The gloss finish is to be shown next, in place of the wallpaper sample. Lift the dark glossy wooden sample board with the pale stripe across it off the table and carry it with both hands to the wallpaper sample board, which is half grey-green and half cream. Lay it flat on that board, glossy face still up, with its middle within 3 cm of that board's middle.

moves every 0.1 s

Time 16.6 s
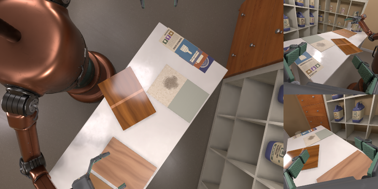C588 R469688178586530542546495411138e352727172 L520692360500520402400509502138e448725441

hold
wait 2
R500501500e499498502 Le498498499
Re498497504 L500501500e497496498
Re497496505 Le495494498
Re496495506 Le494493498
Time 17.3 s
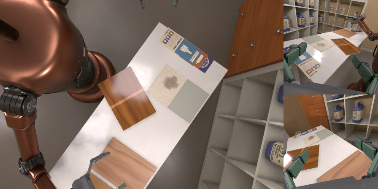C588 R469688178586530542546495411138e352726173 L520692360500520402400510502138e447724440

Re496494507 Le494492497
Re496492508 Le493490497
Re495491509 Le493488496
Re495490510 Le492487496
R500501500e494489511 Le491486495
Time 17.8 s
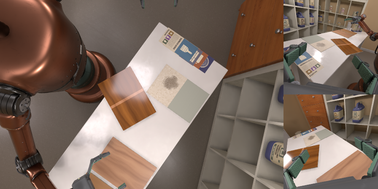C588 R469688178586530542546495411138e350723177 L520692360500520402400510502138e444720439

Re494488512 Le491485495
Re494487512 Le491483495
Re494486512 Le491483495
Re494486512 Le491482495
Re495485512 Le492482495
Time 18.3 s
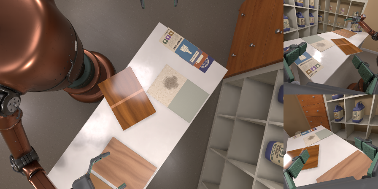C588 R469688178586530542546495411138e348718182 L520692360500520402400510502138e440713437

Re495485512 Le492482495
Re495485512 Le492482495
R499500500e495485512 Le493482495
Re496485512 Le493482494
Re496484512 Le493481494
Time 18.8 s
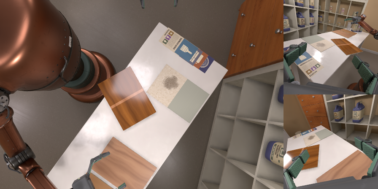C588 R469688178586530542546495411138e346712187 L520692360500520402400510502138e437706435

Re496483512 Le494481494
Re497483511 Le494480494
Re497483511 Le494480494
R500499500e497483511 Le495480494
Re498483511 L499500500e495481494
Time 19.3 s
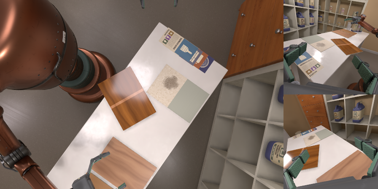C588 R469688178586530542546495411138e345705192 L520692360500520402400509502138e435698432

Re498485509 Le496483495
Re498488507 L500499500e497486496
Re499490505 L500499500e498489497
Le499491498
hold
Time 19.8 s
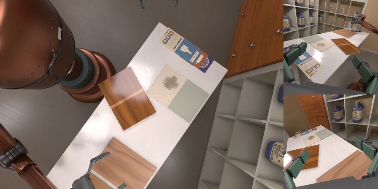C588 R469688178586530542546495411138e345700195 L520692360500520402400509502138e434692430

hold
hold
hold
Re497495498
R499498500e486484488
Re476471477
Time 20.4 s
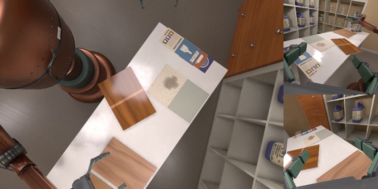C588 R469688178586530542546495411138e343698194 L520692360500520402400509502138e434691430

Re471462470
Re472457468
R500500500e475455470
Re479454472
Re483454474
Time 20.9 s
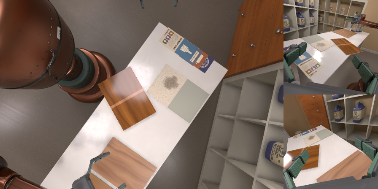C588 R469688178585530543546495411138e332680182 L520692360500520402400509502138e434691430

Re486454476
Re490455478
Re493457481
Re496458483
Re498459485
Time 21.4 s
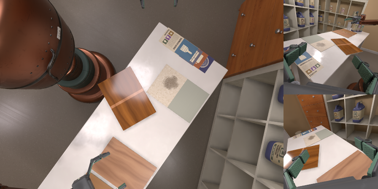C588 R469688178585530543546495411138e328662173 L520692360500520402400509502138e434691430

Re501461486
Re501462488
Re503463489
Re506464490
Re505466492
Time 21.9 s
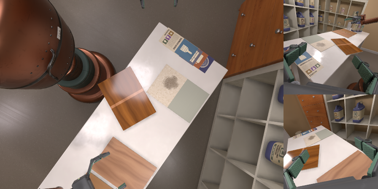C588 R469688178585530543546495411138e329646167 L520692360500520402400509502138e434691430

R500501501500501500460e507469493 L500500499500500500460
R499504507500505501460e498483498 L498503491501499501460
R499508515501509502460e488503504 L495506481502497502460
R500514524502515503460e481525510 L492511468503496503460
R503516531503519503460 L489513458504494503460
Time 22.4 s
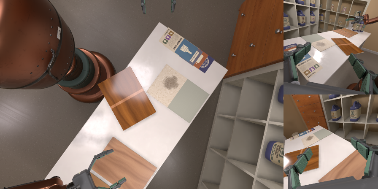C588 R469690182588531536538497408118e327642167 L518694355502522403400508500115e432693430

R508518536504522504460 L488515451505494504460
R513519538504524504460 L487515449505493504460
R516518538504524505460 L487515449505493504460
R516519538504524505460 L487515449504493504460
R514518539504524505460e523583543 L487514448504494504461
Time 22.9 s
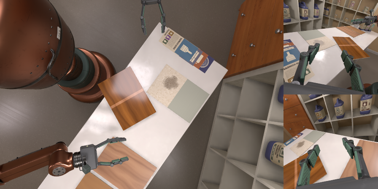C588 R475699197593535507506503400072e326670177 L513700334510530405400502491069e426698426

R511519541505524504468 L487514448504494504500
R506519542505524504500 L487514448505494504500e500510486
R500519543504523505500 L487514449505494504500
R492519544504523505500 L487514448505494504500
R485519545504524505500 L488515448505493504500
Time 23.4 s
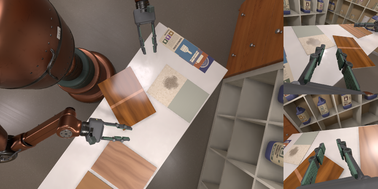C588 R477707214589541479473509404040e338702201 L507706313516537408402498482039e427702421

R477520546504524505500 L487515448505493504500
R471520546505524505500e508539585 L487516449505493504500
R466521544504524505500e502530585 L487517450505493504500
R464522542504524505500 L488518450505493505500
R464523539504524505500 L488520450506493505500e510512466
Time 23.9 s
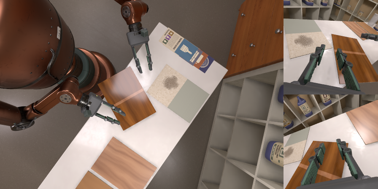C588 R466715233574548453441512420040e342718235 L501713292522545413404493472039e431704412

R466523536504523505500 L488521451506492505500
R471523531504522504500 L489523454507492505500
R477522525504521504500 L490524460507491506500
R485519518503518504500 L492523468506492505500
R491515512502514503500 L494520477505493504500
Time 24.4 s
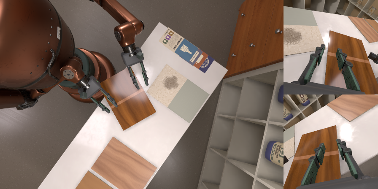C588 R455724246554555436419513443040e344720260 L497723273528554421409489460039e432710397

R495509507501509502500 L496513487
L498506494
hold
hold
hold
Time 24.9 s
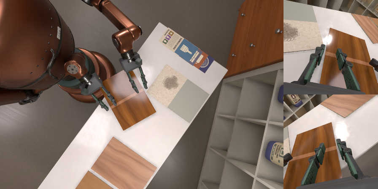C588 R454726248548557433415512449040e346720265 L496726270530557423411489457039e432711393

R500508499501500501500 L500508499501500501500
R500515498 L500515498
R500518498 L499517498
R500515499 L499515499
R500509500
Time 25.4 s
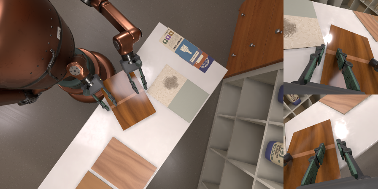C588 R454731247547557433414511450040e345720264 L496731269530557424411488457039e431711392

hold
hold
R500505501501499501500
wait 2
R503503502 L497503498
R507502504 L494502497
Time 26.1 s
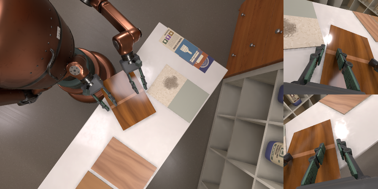C588 R454731247548557433415512449041e345720264 L495731269530557423411488457039e430712392

R512502507 L489502494501501501500
R515502509 L486502493
R514501509 L485501492500501501500
R514499509 L483499491
R514494509 L484494491
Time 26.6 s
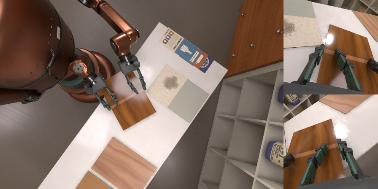C588 R457731248544557431413509451044e349720266 L494731268532557425411491455043e429713391

R513487509 L484488491
R512482508 L485482491
R511481508502497497492 L484481490498503503494
R511486508
L485492490
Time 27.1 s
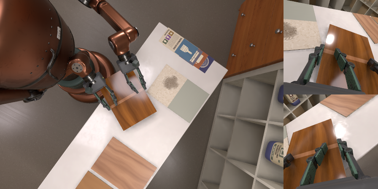C588 R457726248544558432413509451044e351720268 L494726269533558426412491454044e430712391

hold
L485497490498504504500
hold
R511497508501496497504
L484498490
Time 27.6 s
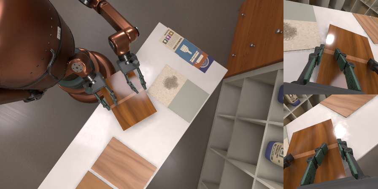C588 R457726248544558431413509452044e352720268 L494726269533558426412491454043e430712391

hold
hold
R519496508502495497500 L492497491498503503500
R529495508502494497500 L500496492498501502500
R545493507502491497500 L515494494498499502500
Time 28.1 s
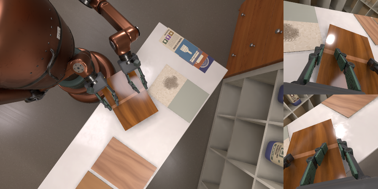C588 R460725248545558432414508450044e353720268 L497725269535558426413491452043e431712390

R559491507502488497500 L528493497498496502500
R569490508502487497500 L537492498498495502500e517495486
R573491508501486497500 L541492498498494502500
R574492509501486497500 L542494498498494502500
R574493509502486497500 L541495498498493502500
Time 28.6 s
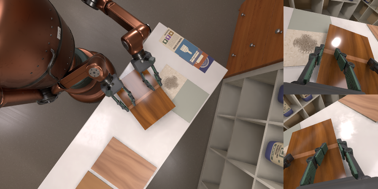C588 R484724247553558438421508440044e371720264 L517724272544558431419491442043e438709386

R574494509502486497500 L542496497498493502500
R574495510502486497500 L542497496498493502500
R574497510502485496500 L543498496498493502500
R574498511502485497500 L543499496498493502500
R574499511502485497500 L543501495498493501500
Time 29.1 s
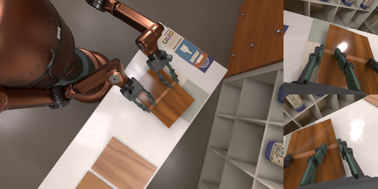C588 R511724245561559447431508428044e389716258 L540724276553558439429491430043e446705380

R572501512502486497500 L543503494498494501500
R566504513502487497500 L538506493498495501500
R557506514502489497500 L531508492498496501500e514490479
R543508513502490497500 L519510490498498501500
R529508514 L508510489498499501500
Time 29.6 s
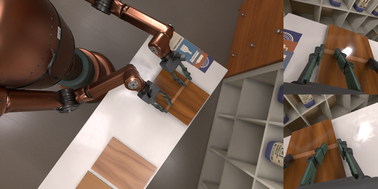C588 R532728244567559454439508421043e404710253 L557728278560558445437492423043e453700374

R518506514 L499508487
R512504515 L494506486
L492503486
R508499515502496498500
hold
hold
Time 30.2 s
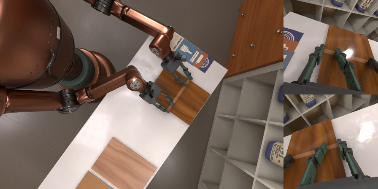C588 R534730244568558454440508420043e406709252 L559730278561558445438491422043e453700372

hold
R504499510503496498540 L495500491499503501540
R501499505503496498540 L498500496499503501540
R497498500502497498540 L501499500499503501540
R493496492501498499540e490505496 L506496508499502501540
R489487488501499499540 L507487513499501501540
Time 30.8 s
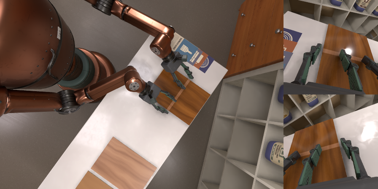C588 R533730244570558458442510419070e404710251 L559730278559558444436490424067e454699373

R485477489501499500540 L505477517499501500540
R477465493500500500540 L498465524500500500540
R469457499500500500540 L491457530500500500540
R463452505500501500540 L482452533500500500540
R461454510500501500533 L478454534500500500536e493501531
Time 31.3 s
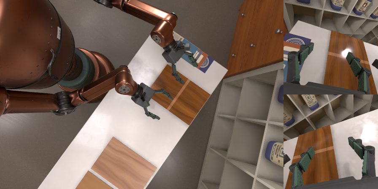C588 R523716242571558459443511418114e399713250 L558717288559558443436490424111e455698382

R465462511 L478462529
R472473510 L481473523
R483484506 L488484513
L494493507
hold
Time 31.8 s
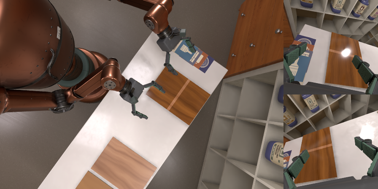C588 R513705246570558458443511419138e395714253 L551706297559557443436490424138e453698390

R499499500
hold
hold
hold
hold
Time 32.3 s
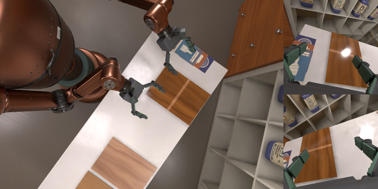C588 R513705246570558458443511419138e396714253 L551706297559558443436490424138e453698391

R500500500
hold
hold
hold
hold
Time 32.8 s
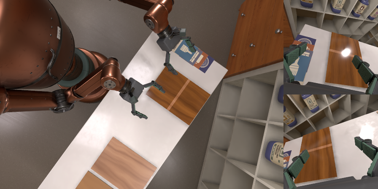C588 R513705246570558458443511419138e396714253 L551706297559558443436490424138e453698391

done
